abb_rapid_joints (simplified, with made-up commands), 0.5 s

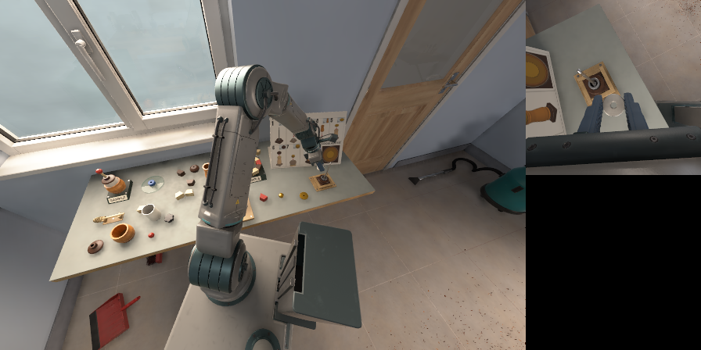R joints 90 38 -26 103 -23 31 -95, -217 -496 191, -50 -4 -87, -9 100 0, 29. Torso joints 586. Base. Head -78 52. Camera -61 76 791, 12 -61 -78, -98 -20 0
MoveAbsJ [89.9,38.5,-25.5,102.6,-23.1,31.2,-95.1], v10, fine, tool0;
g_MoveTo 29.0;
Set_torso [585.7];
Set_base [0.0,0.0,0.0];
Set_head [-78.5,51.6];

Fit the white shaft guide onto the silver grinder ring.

MoveAbsJ [99.4,45.4,-19.9,86.7,-20.3,36.0,-103.9], v200, fine, tool0;
g_MoveTo 0.4;
